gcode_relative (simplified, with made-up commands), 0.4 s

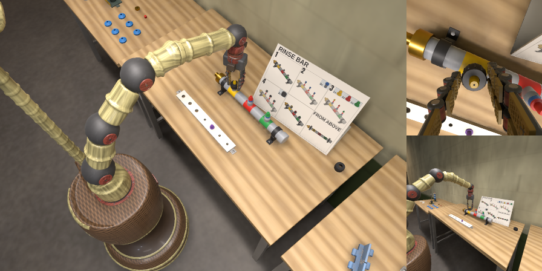R 725 17 115, 0 0 -100, 47 -88 0, 41. Base. Camera 163 -658 1208, 23 43 -87, 81 -58 -7

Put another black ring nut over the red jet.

G91 G1 X0.9 Y0.1 Z12.0 A0.3 B-0.3 C0.2 S55.5
